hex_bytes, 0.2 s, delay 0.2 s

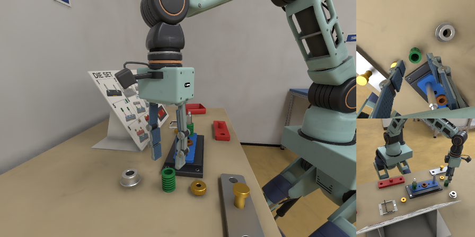R -26 181 313, -1 100 0, -84 -1 54, 52. Base. Camera 272, 0 30 95, 100 1 0

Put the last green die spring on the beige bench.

6518FE7108007F8A7F9F2800800800
